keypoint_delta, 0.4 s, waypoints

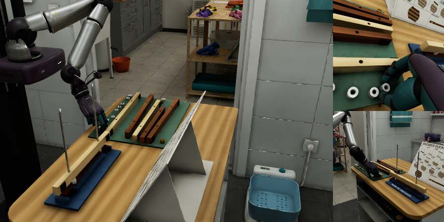R -269 665 1225, 11 99 9, 66 0 -75, 19, tips 15 30 124, 24 63 125, 6 65 125, -10 43 57, -22 41 52. Base. Camera 689, 0 44 90, 100 0 0

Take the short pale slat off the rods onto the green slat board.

R500496500494500506506500494t501496500i500506500m500504500r500498506l501496506 B500500500
